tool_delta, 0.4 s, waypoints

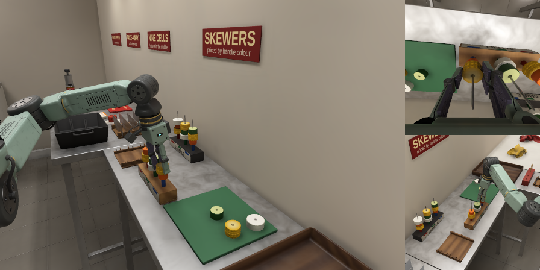R -125 374 738, 14 98 10, -56 0 83, 40. Camera 489, 0 35 94, 100 0 0

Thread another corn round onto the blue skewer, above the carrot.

R500500500500500499520
